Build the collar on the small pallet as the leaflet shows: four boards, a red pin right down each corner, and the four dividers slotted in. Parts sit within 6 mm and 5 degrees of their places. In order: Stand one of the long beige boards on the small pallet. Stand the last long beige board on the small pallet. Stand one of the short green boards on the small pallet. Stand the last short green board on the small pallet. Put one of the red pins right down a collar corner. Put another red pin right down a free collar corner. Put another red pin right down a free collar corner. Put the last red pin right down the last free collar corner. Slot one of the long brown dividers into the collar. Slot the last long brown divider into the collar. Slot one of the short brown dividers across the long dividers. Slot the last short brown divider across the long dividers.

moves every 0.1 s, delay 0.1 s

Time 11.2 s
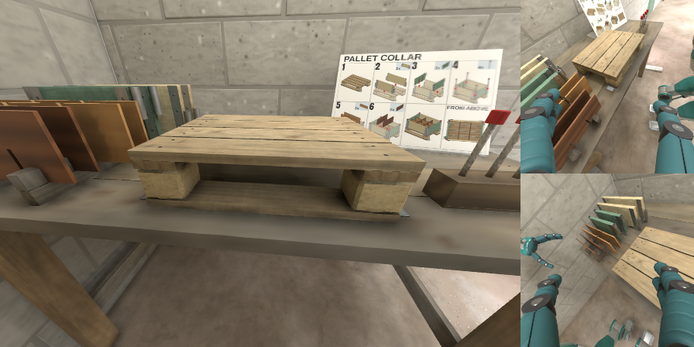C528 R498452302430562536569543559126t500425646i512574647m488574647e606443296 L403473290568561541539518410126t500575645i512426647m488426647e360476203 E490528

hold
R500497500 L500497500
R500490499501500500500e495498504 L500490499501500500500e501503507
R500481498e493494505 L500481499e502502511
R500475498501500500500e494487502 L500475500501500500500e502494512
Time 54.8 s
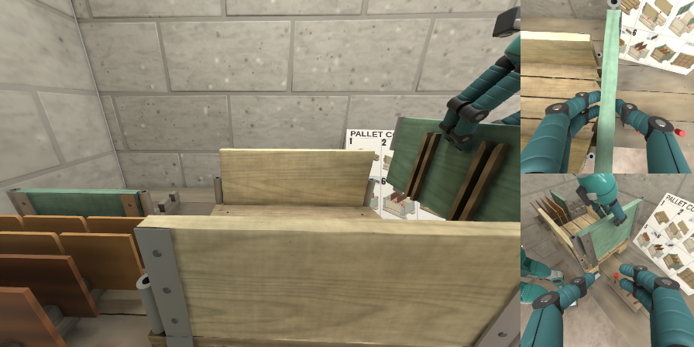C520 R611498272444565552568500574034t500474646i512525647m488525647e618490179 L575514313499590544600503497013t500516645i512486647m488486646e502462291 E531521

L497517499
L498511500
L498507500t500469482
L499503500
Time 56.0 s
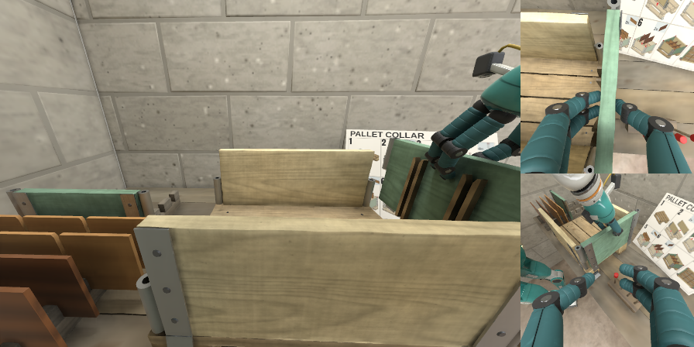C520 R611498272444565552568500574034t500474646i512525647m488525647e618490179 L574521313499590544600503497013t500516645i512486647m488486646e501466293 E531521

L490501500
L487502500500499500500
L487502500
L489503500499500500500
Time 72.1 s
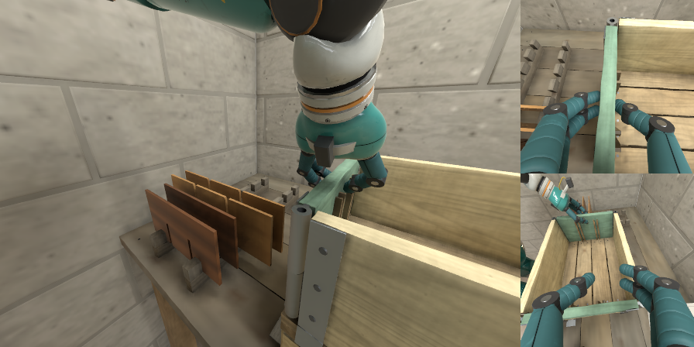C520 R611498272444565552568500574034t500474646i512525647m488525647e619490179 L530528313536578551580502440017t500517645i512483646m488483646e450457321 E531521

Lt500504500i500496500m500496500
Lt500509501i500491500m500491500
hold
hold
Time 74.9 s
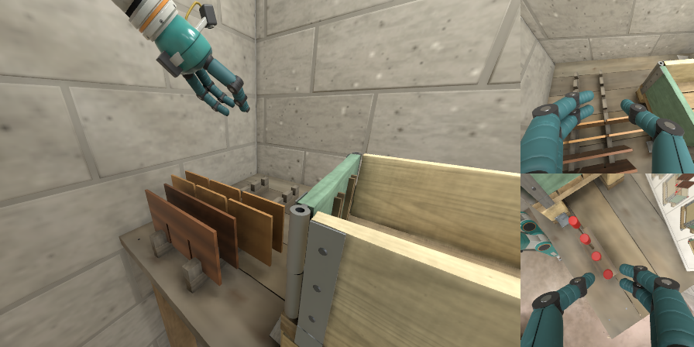C520 R644538200487594532593500538034t500474646i512525647m488525647e602488126 L487499343555567550567500426037t500528645i512473646m488473646e384447296 E531521

R500501500
hold
hold
hold
R500508500t500505500i500494500m500494500
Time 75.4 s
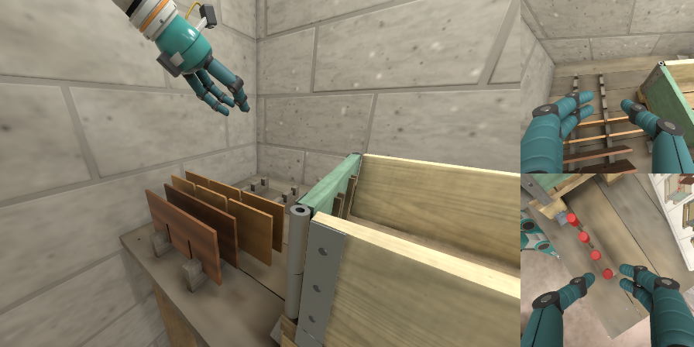C520 R644539200487594531593500538034t500474646i512525647m488525647e602488126 L487499343555567550567500426037t500528645i512473646m488473646e384447296 E531521

R500515500
R500519500t500505500i500494500m500494500
R499519500t500505500i500494500m500494500
R499513500t500505500i500494500m500494500
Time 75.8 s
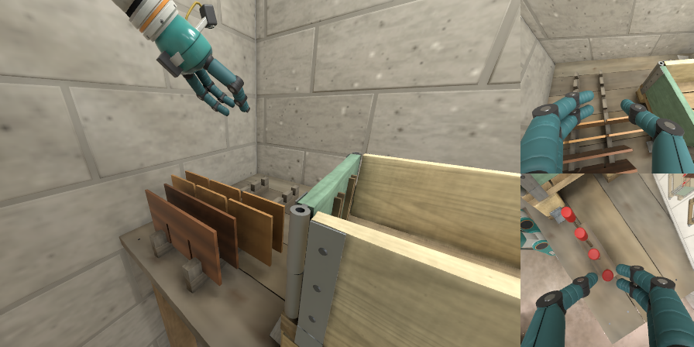C520 R644546200487594531593500538023t500479645i512519647m488519647e602491126 L487499343555567550567500426037t500528645i512473646m488473646e384447296 E531521

R500506500t500505500i500494500m500494500
Rt500505500i500494500m500494500
Rt500505500i500494500m500494500
R500500501t500500499i500499500m500494500
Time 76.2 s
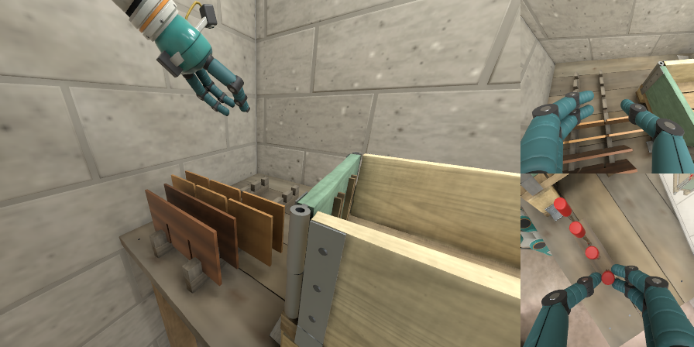C520 R644548200487594531593500538011t500485646i512513647m488512647e601492127 L487499343555567550567500426037t500528645i512473646m488473646e384447296 E531521

Rt500504498i500496498m500497498
Rt500511495i500492496m500494496
Rt500516494i500489495m500491495
Rt500512495i500491496m500493497
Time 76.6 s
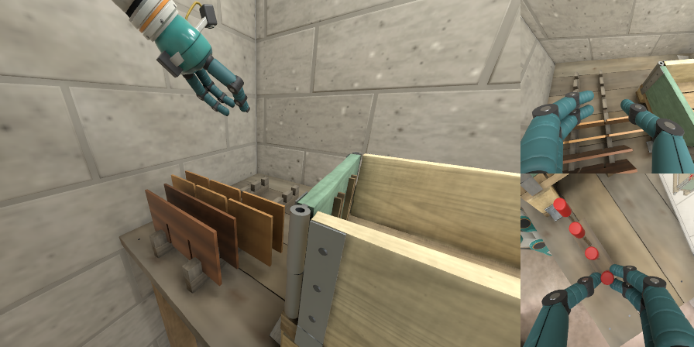C520 R644548200487594531593500538008t500486645i512511647m488510646e601492127 L487499343555567550567500426037t500528645i512473646m488473646e384447296 E531521

R500498500
R500492500i500490496m500493497
R500484500t500511495
R500474500t500512495m500492497
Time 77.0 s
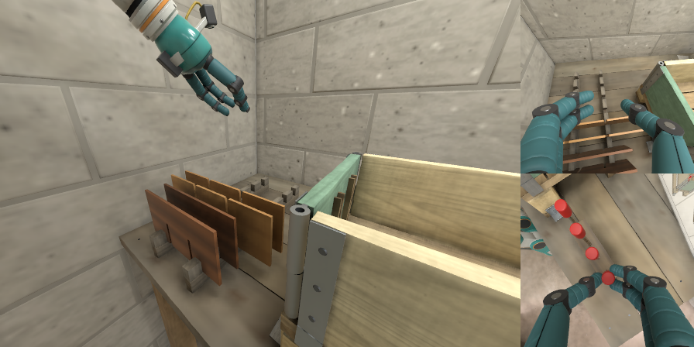C520 R644546200488594531593500538008t500486645i512512647m488510646e602490126 L487499343555567550567500426037t500528645i512473646m488473646e384447296 E531521

R501467500i500489496
R504462505
R508459512t500514494i500488495m500491496
R514462523t500515493i500487494m500490496
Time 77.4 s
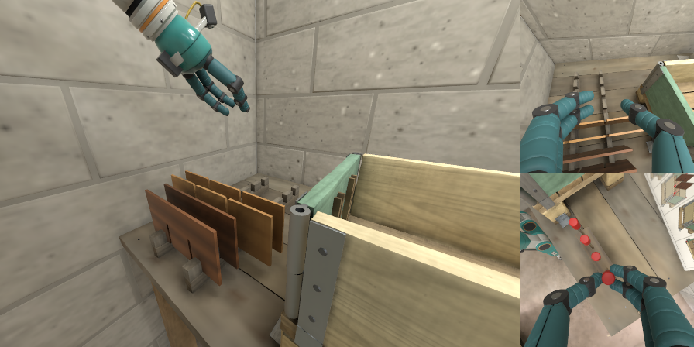C520 R645531202488594531593500538007t500486645i512512647m488510646e604482129 L487499343555567550567500426037t500528645i512473646m488473646e384447296 E531521

R518467531
R518472531500499500500
R516475527e513478530
R513476525500500500500e511486528
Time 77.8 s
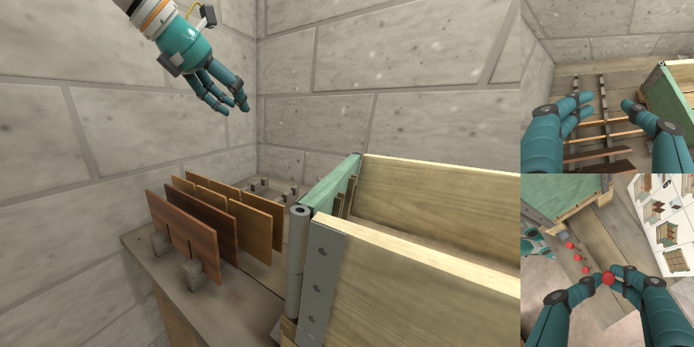C520 R652517214487594530592500538007t500487645i512511647m488510646e612471142 L487499343555567550567500426037t500528645i512473646m488473646e384447296 E531521

R508472529500501499500
R502470534
R492468536500502499500
R481468536
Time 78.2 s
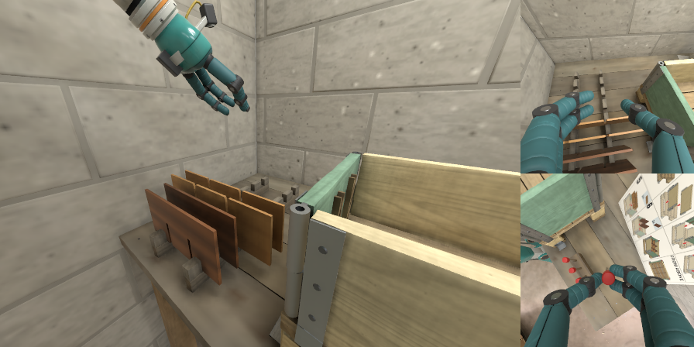C520 R655505227488595530593500537007t500487645i512511647m488510646e617470156 L487499343555567550567500426037t500528645i512473646m488473646e384447296 E531521

R475468536500502499500
R475469535500503499500
R474469535500503500500
R474469535500502500500e503486532
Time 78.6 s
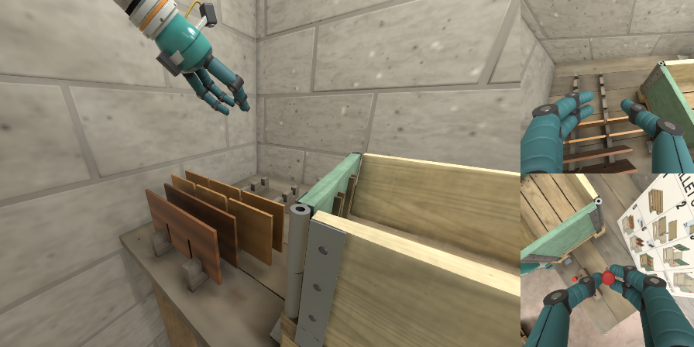C520 R645491243490595530594499533007t500487645i512511647m488510646e619469168 L487499343555567550567500426037t500528645i512473646m488473646e384447296 E531521

R473472536500502500500e500480529
R470475537500503499500e499480529
R467482537500503499500e498484529
R465490537500503500500e498492531
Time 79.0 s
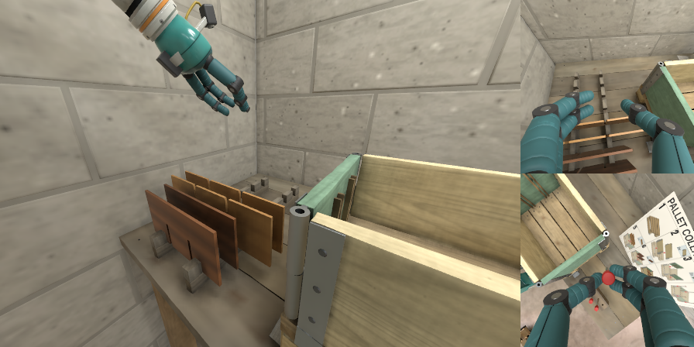C520 R633480259492595530596498529007t500487645i512511647m488510646e619462182 L487499343555567550567500426037t500528645i512473646m488473646e384447296 E531521

R463493537500503500500e497496532
R462500537499504500500
R462499537500504499500
R462499537500503499500
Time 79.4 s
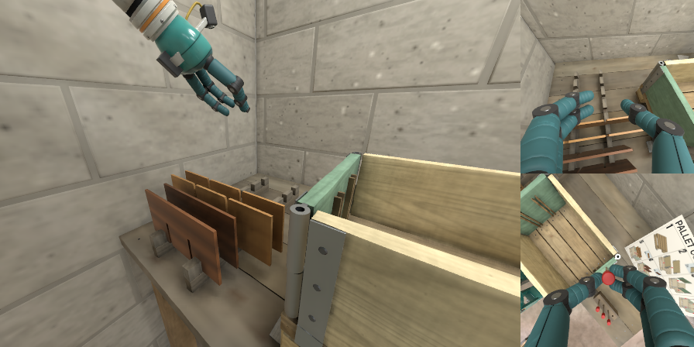C520 R617478276494595529597498524007t500487645i512511647m488510646e617460197 L487499343555567550567500426037t500528645i512473646m488473646e384447296 E531521

R462500537500503499500e488490533
R462500537500503499500e486488533
R462499536500503500500
R462501537500504500500
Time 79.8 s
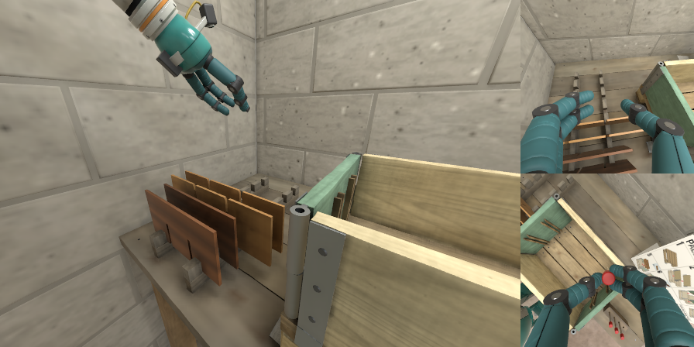C520 R600478292497596529598497520007t500487645i512511647m488510646e611457213 L487499343555567550567500426037t500528645i512473646m488473646e384447296 E531521

R463499537500504499500
R461499537500503499500
R461500537500503499500
R462500537500504499500
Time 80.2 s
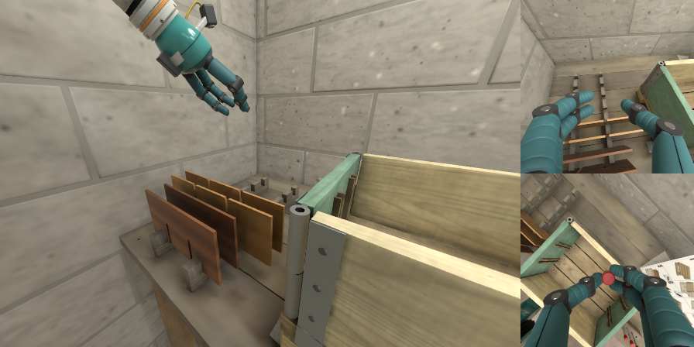C520 R583478309500596528599496514007t500487645i512511647m488510646e600454230 L487499343555567550567500426037t500528645i512473646m488473646e384447296 E531521

R462500536500504500500
R462500536500503500500
R462500536500503499500
R463500536500503499500
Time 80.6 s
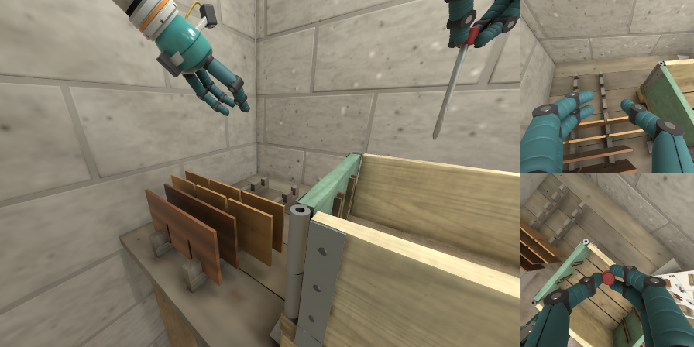C520 R567478325501596527600496509007t500487645i512511647m488510646e582450245 L487499343555567550567500426037t500528645i512473646m488473646e384447296 E531521

R468501531500503499500
R474502525
R482505518500502499500
R489509511
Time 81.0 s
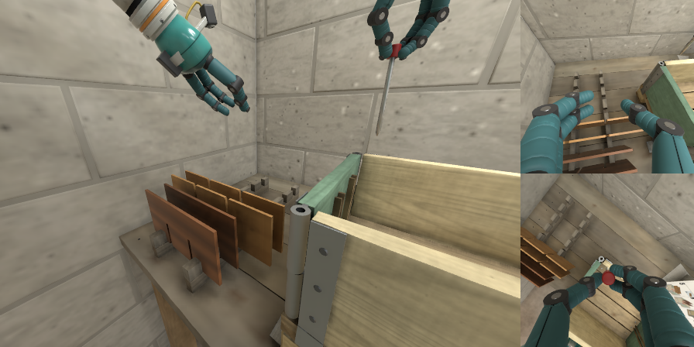C520 R554479338504596526600495505007t500487645i512511647m488510646e561447253 L487499343555567550567500426037t500528645i512473646m488473646e384447296 E531521

R494510506
R497510503501500500500
R499508502
R500506501
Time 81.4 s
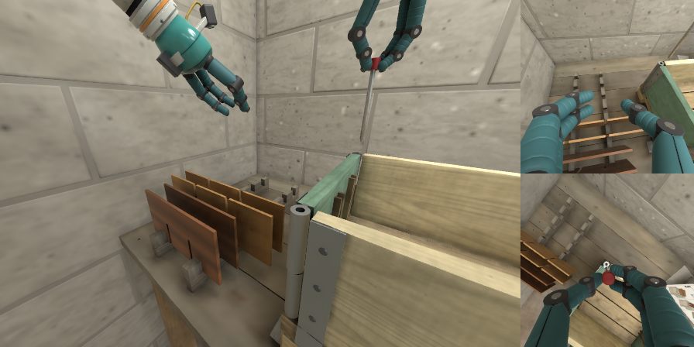C520 R551483340504596527600494504007t500487645i512511647m488510646e560449254 L487499343555567550567500426037t500528645i512473646m488473646e384447296 E531521

R500503500
R500503500i500486494m500491497
hold
R500502500
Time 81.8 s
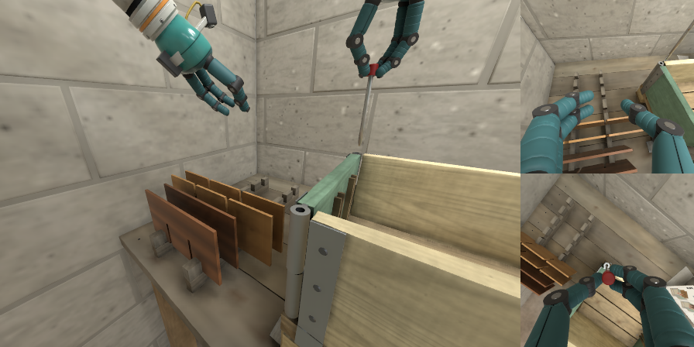C520 R552485340504596527600494504007t500487645i512511647m488510646e561450254 L487499343555567550567500426037t500528645i512473646m488473646e384447296 E531521

R500501500
hold
hold
R500501500
hold
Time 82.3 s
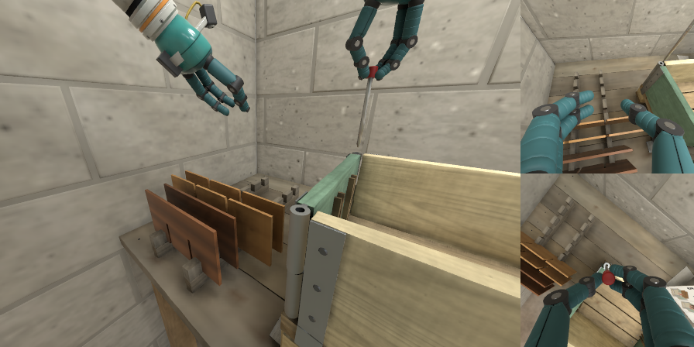C520 R552485341504596527600494504007t500487645i512511647m488510646e561450254 L487499343555567550567500426037t500528645i512473646m488473646e384447296 E531521

hold
hold
R502503500
R503507500501501501500
R502510500
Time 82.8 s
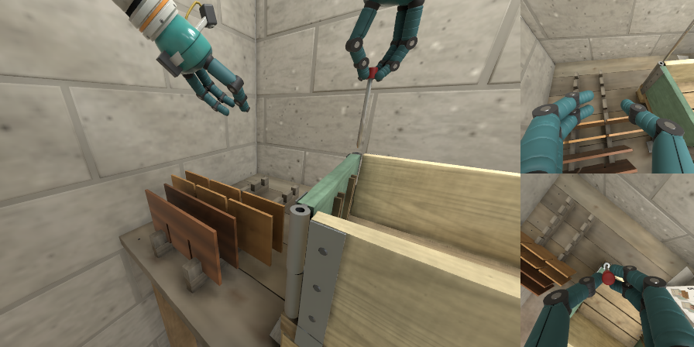C520 R552487341504596527600495504007t500487645i512511647m488510646e563452254 L487499343555567550567500426037t500528645i512473646m488473646e384447296 E531521

R501509500
R500509500
R500510500
R500516500
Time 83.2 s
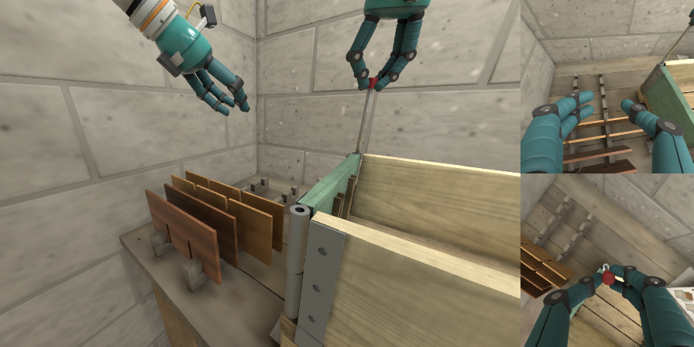C520 R552491341504596528600495503007t500487645i512511647m488510646e565454254 L487499343555567550567500426037t500528645i512473646m488473646e384447296 E531521

R500522500
R500525500
R500525500
R500522500
